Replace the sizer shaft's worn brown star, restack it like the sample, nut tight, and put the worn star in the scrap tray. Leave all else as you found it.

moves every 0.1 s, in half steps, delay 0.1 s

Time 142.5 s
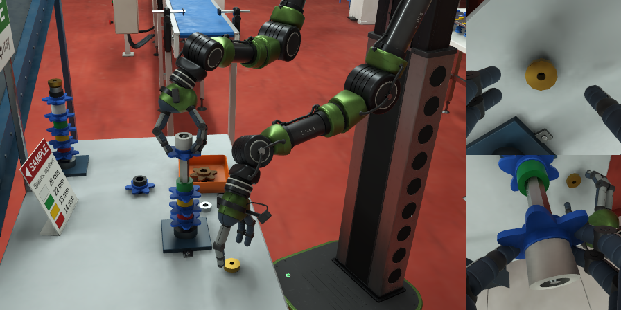C528 R474641519512583446599488503045t500470645i512536647m488527645e536602619 L505689488500600500448500415080t500549645i512452647m488452647e587609544

R502564503
R502564503
R502554503
R502538503
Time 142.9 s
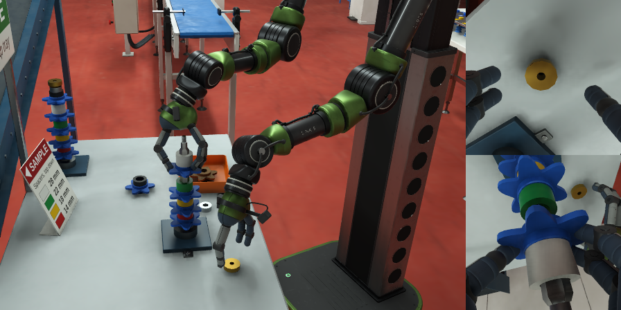C528 R474652519512583446599487503045t500470645i512535647m488527645e537603619 L505689488500600500448500415080t500549645i512452647m488452647e587609544

R501520502
hold
hold
hold
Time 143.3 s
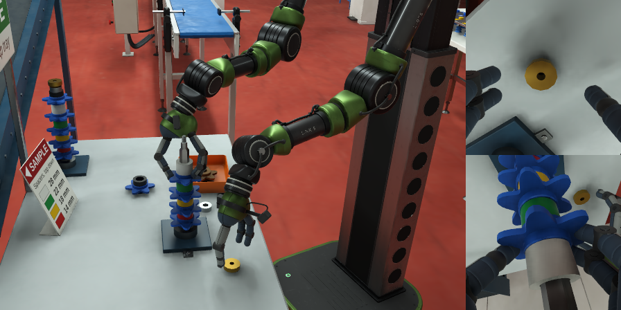C528 R474657519512583446599488503045t500469645i512535647m488527645e537603619 L505689488500600500448500415080t500549645i512452647m488452647e587609544

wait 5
Rt500508498i500490498m500496499
Rt500501500i500499500m500499500
Rt500499500i500501500m500502500
Rt500498500i500503500m500503500
Rt500497500i500504500m500504500
Rt500491500i500508500m500510500
R501498502t500483501i500515500m500518501
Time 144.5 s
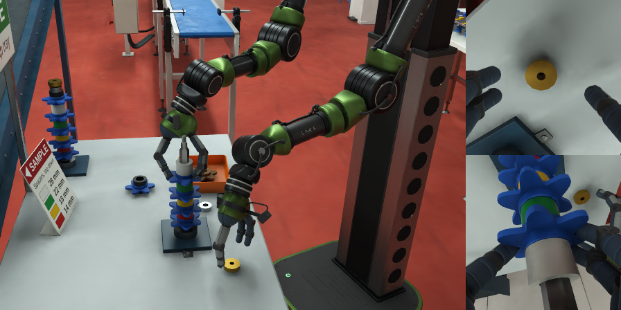C528 R474656519512583446599488503051t500466645i512539647m488530646e537603619 L505689488500600500448500415080t500549645i512452647m488452647e587609544

Rt500480501i500518500m500522501
Ri500511499m500517500
Ri500503499
hold
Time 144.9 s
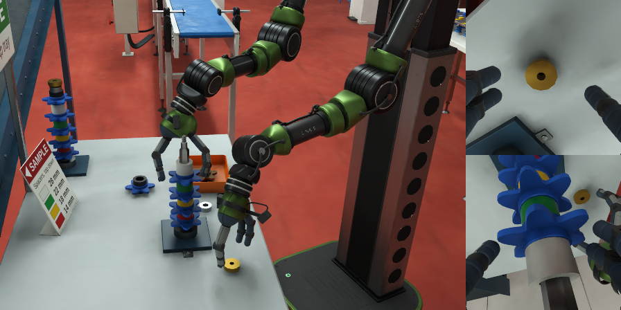C528 R474656519512583446599488503090t500447646i512556647m488551647e537603619 L505689488500600500448500415080t500549645i512452647m488452647e587609544

Rt500499499
R500488503
R501470504
R498458518
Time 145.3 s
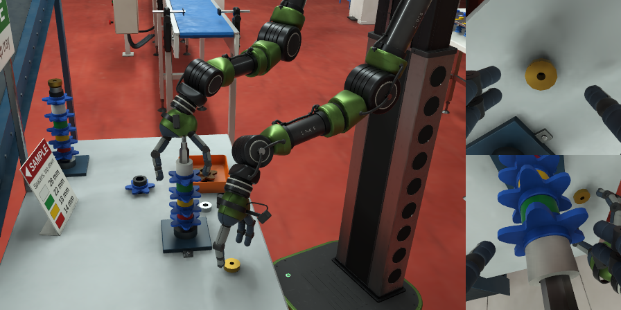C528 R474655519512583446599488503093t500444645i512555646m488555646e537603619 L505689488500600500448500415080t500549645i512452647m488452647e587609544

R495456545
R488464574
R482476600
R473494612500504500500
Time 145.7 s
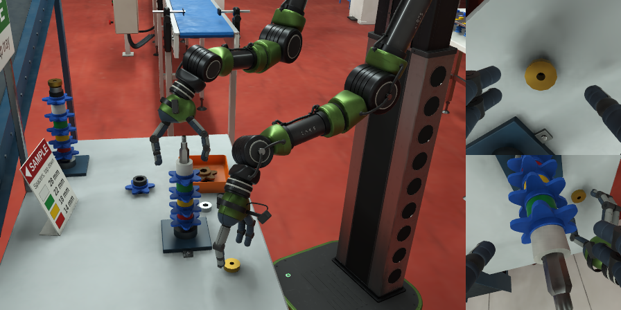C528 R472648527512583446599488503094t500444645i512555646m488555646e538605624 L505689488500600500448500415080t500549645i512452647m488452647e587609544

R461514612500512500500
R451532605499518498500
R443548596500524500500
R438556589498526501500
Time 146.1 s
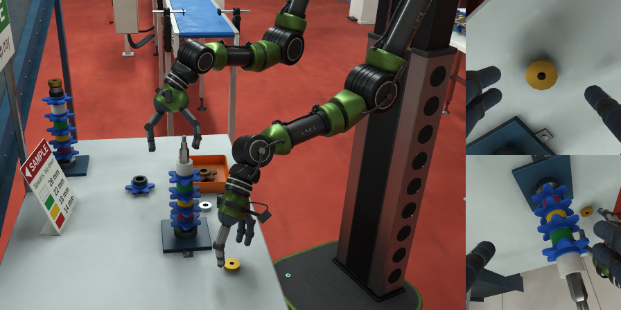C528 R465651546508583445599487495094t500444645i512555646m488555646e541610635 L505688488500600500448500415080t500549645i512452647m488452647e587609544

R439560587498528501500
R437560585498528501500
R439560587500528500500
R436560586501528502500
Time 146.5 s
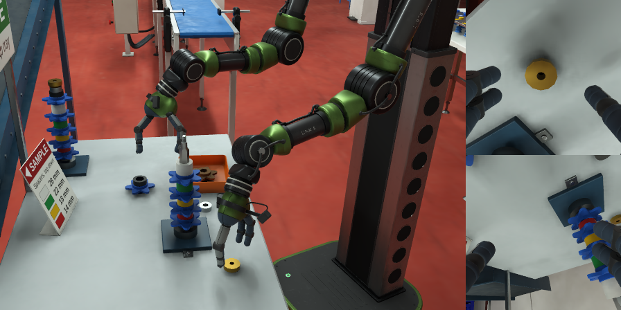C528 R453662562499583444597487479094t500444645i512555646m488555646e541612640 L505688488500600500448500415080t500549645i512452647m488452647e587609544

R436560586500528503500
R442568577500526503500
R451578566498522501500
R465580548500516500500
